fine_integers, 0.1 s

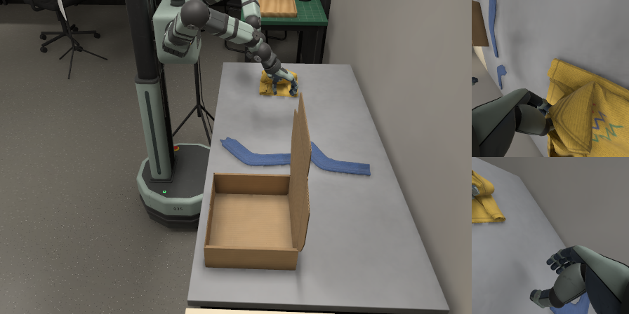R 490 -304 920, 0 1 -100, 99 17 0, 50, tips 12 8 104, 18 70 105, 3 70 105, -11 71 102. L 489 -31 835, 58 38 -72, -9 91 40, 0, tips 14 -32 105, 19 -46 106, 3 -43 106, -11 -39 102. Base. Camera 351 -1695 1702, -3 78 -63, 100 3 0
48992,-30428,91992,-20214,-23958,-15,4999,1241,784,10400,1769,7048,10503,313,7037,10502,-1077,7102,10191,48909,-3075,83504,576,24525,5573,16,1414,-3179,10510,1884,-4573,10625,256,-4337,10570,-1054,-3944,10236,0,0,0

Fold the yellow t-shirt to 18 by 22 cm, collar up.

48992,-30425,91992,-20216,-23962,-4,5020,1250,760,10400,1766,7049,10493,309,7019,10488,-1075,7143,10191,49020,-3568,83233,577,24521,5587,0,1214,-3379,10410,1784,-4473,10525,320,-4541,10477,-1054,-4544,10236,3,-5,-4
